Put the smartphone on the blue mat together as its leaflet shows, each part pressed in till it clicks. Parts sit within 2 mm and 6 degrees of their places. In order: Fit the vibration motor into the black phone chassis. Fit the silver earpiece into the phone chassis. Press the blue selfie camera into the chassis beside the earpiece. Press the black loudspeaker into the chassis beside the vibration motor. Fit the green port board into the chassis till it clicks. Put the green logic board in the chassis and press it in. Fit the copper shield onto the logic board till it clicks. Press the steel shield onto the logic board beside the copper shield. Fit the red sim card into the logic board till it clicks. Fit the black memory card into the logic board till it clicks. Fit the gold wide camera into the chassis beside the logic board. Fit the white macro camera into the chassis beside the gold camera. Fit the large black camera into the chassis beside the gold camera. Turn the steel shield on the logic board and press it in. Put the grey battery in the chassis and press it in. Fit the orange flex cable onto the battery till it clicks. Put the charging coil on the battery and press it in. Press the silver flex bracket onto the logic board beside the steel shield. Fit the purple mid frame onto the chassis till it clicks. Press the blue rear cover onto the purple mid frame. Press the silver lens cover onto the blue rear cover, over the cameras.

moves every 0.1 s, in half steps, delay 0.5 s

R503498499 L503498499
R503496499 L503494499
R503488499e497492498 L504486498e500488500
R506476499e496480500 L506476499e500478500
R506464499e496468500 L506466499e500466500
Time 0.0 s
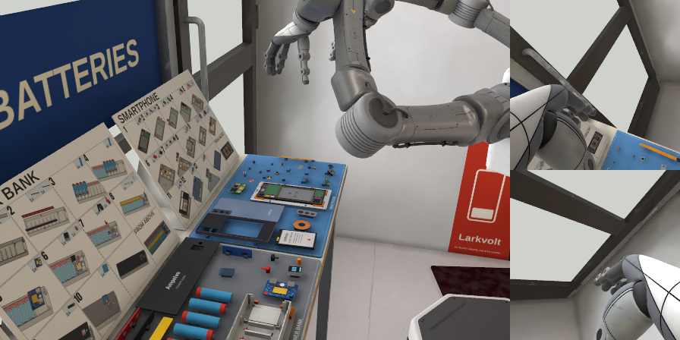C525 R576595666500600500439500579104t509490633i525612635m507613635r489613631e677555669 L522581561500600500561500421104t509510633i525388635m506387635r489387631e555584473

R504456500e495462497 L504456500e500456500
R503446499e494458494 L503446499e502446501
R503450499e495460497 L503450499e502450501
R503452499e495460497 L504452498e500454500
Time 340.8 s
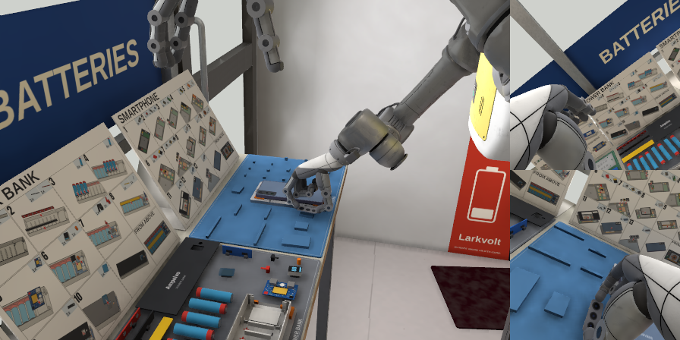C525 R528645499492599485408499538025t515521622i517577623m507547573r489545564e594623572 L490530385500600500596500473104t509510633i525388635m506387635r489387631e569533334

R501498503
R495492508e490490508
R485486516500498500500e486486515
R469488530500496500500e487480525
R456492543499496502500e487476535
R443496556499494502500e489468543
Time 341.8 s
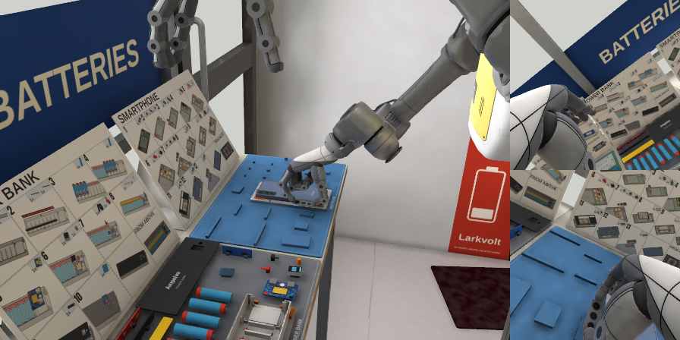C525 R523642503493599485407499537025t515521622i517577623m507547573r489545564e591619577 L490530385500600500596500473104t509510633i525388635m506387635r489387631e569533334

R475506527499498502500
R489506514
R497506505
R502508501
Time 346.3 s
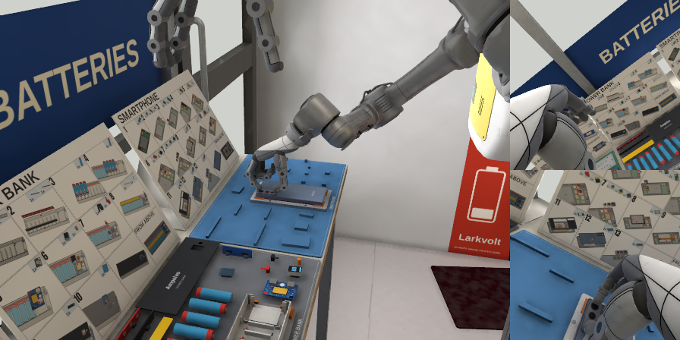C525 R505644520494598484405499531013t516530622i518571624m507547580r489544571e590612587 L490530385500600500596500473104t509510633i525388635m506387635r489387631e569533334

R503518502e502500501
Rt499498502
Rt500500501i500499500m500500499r500500499
Rt500501501i500498500m500500497r500500497
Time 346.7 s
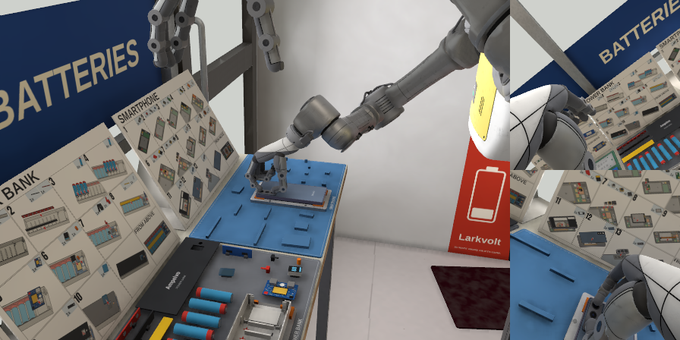C525 R505645520493598484405498531011t517532621i518570623m507547580r489544572e590612587 L490530385500600500596500473104t509510633i525388635m506387635r489387631e569533334

Rm500500496
Rr500500497
R503510502t500500501i500500501m500500499r500500499
R503502502t499498501i499502501m500500502r500500502
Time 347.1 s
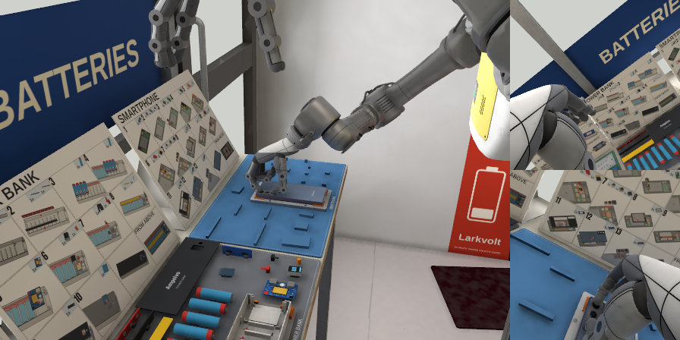C525 R505645520493598484405498531011t517531621i518570622m507547580r489544571e590612587 L490530385500600500596500473104t509510633i525388635m506387635r489387631e569533334

R506494502t499493501i499508501r500500503
R511482505t498488501i498512501m500500502r500500503
R531470515t498488501i498513501m500500502
R550464525500498500500t499494500i499505500
R569462537t500499500
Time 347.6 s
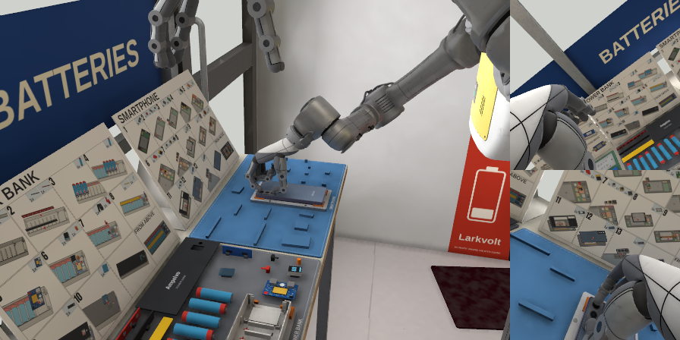C525 R505645520493598484405498531011t517531621i518570622m507547576r489544568e590612587 L490530385500600500596500473104t509510633i525388635m506387635r489387631e569533334

R579458544500498500500e548482555
R587456546501498498500i500499500
R583458544499496497500
R564468534
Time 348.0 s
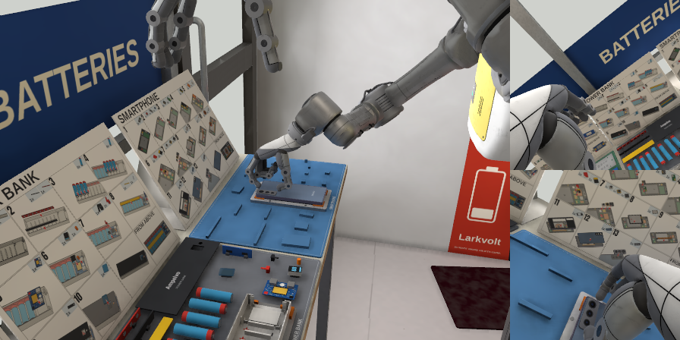C525 R508642521493598484405499531026t515521622i517581623m507547579r489544571e591611589 L489530385500600500596500473104t509510633i525388635m506387635r489387631e569533334

R543480523
R528486516
R526486515
R527484510500498500500e518504505
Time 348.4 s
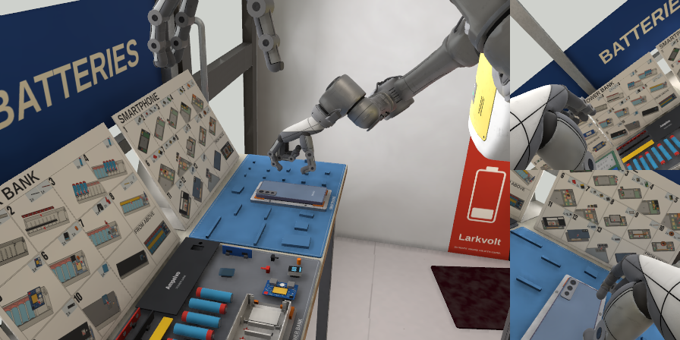C525 R523633529493598484404498530028t515520622i516582623m507547580r489544571e602609600 L490530385500600500596500473104t509510633i525388635m506387635r489387631e569533334

R522480502501496503500e543592426
R522480510e569658342
R527486517e569664278
R529490521503502499500e544632224
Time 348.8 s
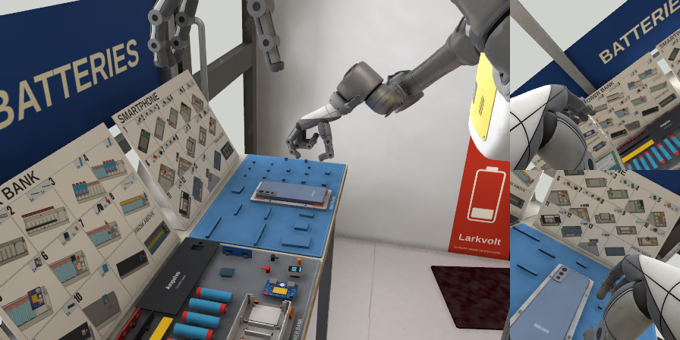C525 R533628535494598483404499528028t515520622i516581623m507547580r489544571e610606606 L490530385500600500596500473104t509510633i525388635m506387635r489387631e569533334

R530492519e511584198
R528498516502502497500e488532249
R522500510503502495500e478500338
Re483492420
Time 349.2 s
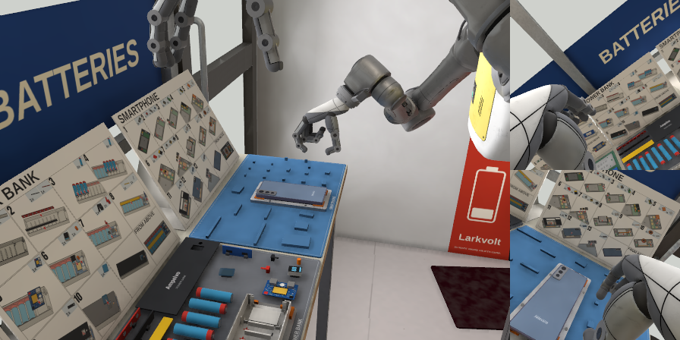C525 R538624536493598483404498526028t515520622i516581623m507547580r489544571e619622592 L490530385500600500596500473104t509510633i525388635m506387635r489387631e569533334

hold
hold
R503498502
hold
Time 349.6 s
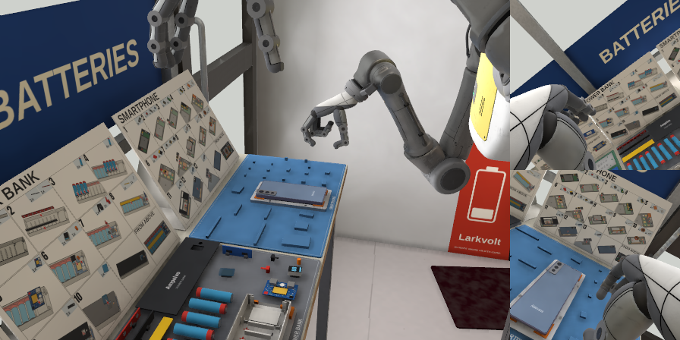C525 R543623540494598482404499527028t515520622i517581623m507547580r489544571e624641537 L490530384500600500596500473104t509510633i525388635m506387635r489387631e569533334

hold
hold
hold
hold
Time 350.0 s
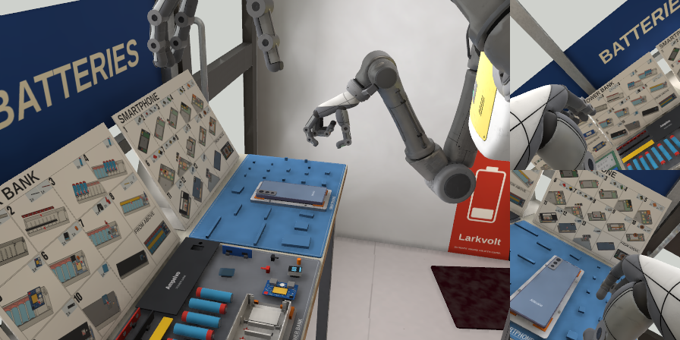C525 R545623541495598483404500527028t515520622i517581623m507547580r489544571e622640527 L490530385500600500596500473104t509510633i525388635m506387635r489387631e569533334

hold
hold
hold
hold
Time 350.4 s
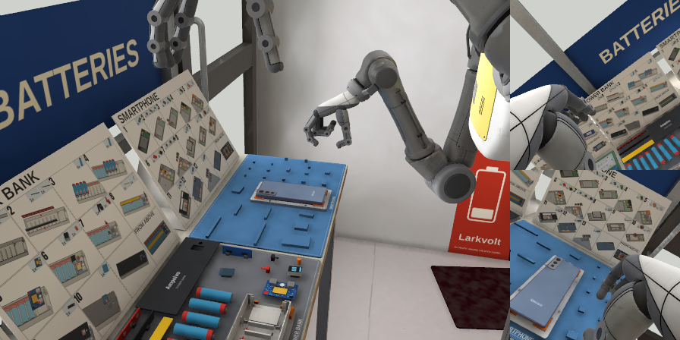C525 R545623541495599484404500527028t515520622i517581623m507547580r489544571e622640527 L490530385500600500596500473104t509510633i525388635m506387635r489387631e569533334

hold
hold
hold
hold
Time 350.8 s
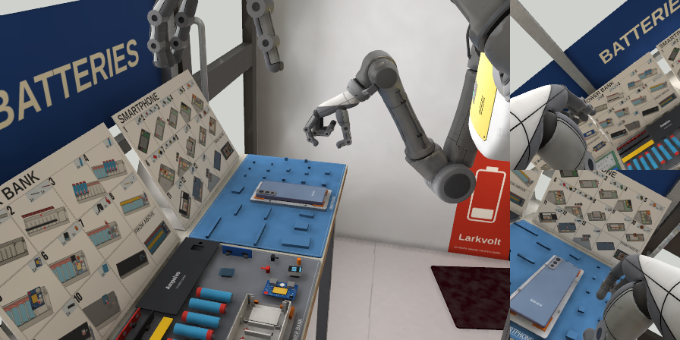C525 R545623541495599484404500527028t515520622i517581623m507547580r489544571e622640527 L490530385500600500596500473104t509510633i525388635m506387635r489387631e569533334

hold
hold
hold
hold
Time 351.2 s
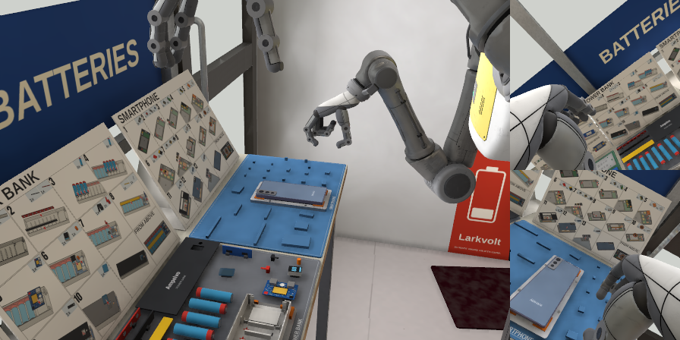C525 R545623541495599484404500527028t515520622i517581623m507547580r489544571e622640527 L490530385500600500596500473104t509510633i525388635m506387635r489387631e569533334

done
